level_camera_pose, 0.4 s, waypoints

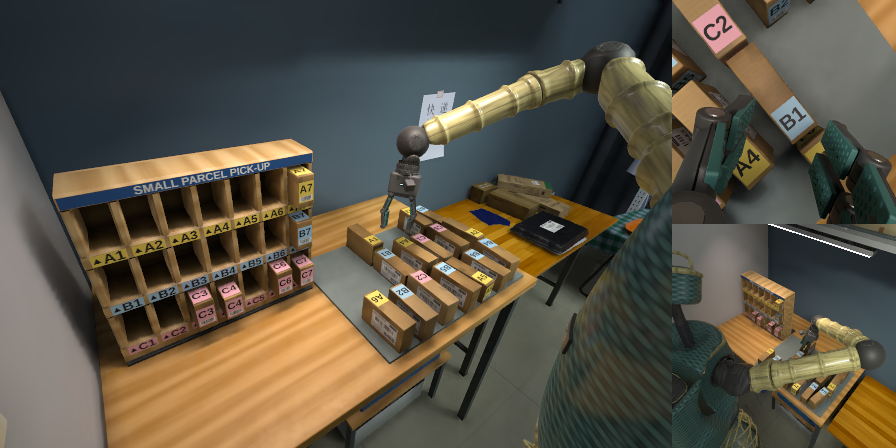R 196 477 810, -10 96 -25, -93 0 36, 57. Base. Camera 649, 2 51 86, 100 -4 0
R549619453490596475407500536057 B500500500

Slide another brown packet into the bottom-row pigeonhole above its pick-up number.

R560623465503597474401500487057
